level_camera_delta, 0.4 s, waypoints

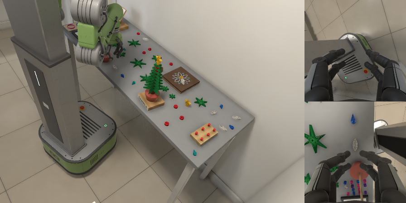R -119 770 1050, 0 100 0, -82 0 -58, 21, tips 18 -19 146, 18 18 146, -18 19 147, -18 -19 147. L -589 1108 1096, 1 91 -42, -27 41 87, 50, tips 18 33 147, 18 -33 147, -18 -33 147, -18 33 147. Base. Camera 1630, 10 73 68, 99 -13 0

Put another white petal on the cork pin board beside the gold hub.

R503566497500504500501t500500500i500500500m500501499r500500500 L500500500500500500501t500500500i500500500m500500500r500500500 B500500500
